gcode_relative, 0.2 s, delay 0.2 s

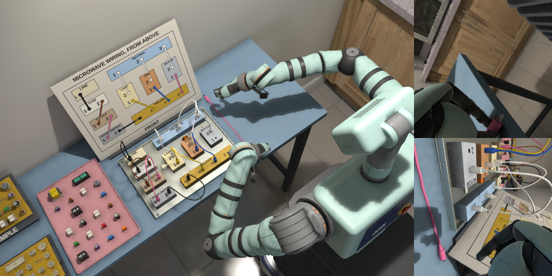R 639 50 97, 72 -4 -69, 6 100 0, 12, tips 13 22 105, 13 57 106, 6 36 62. L 375 85 16, 26 0 -96, 0 100 0, 2, tips 13 -28 105, 13 -48 106, 5 -37 56. Base. Camera -59 523 1289, 42 -23 -88, -58 -81 -6

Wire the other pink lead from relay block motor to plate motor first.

T1 G91 G1 X2.9 Y6.4 Z-6.3 A0.0 B-0.6 C0.5 S12.3
T2 G91 G1 X-4.1 Y0.1 Z-0.3 A0.0 B0.0 C0.0 S0.0
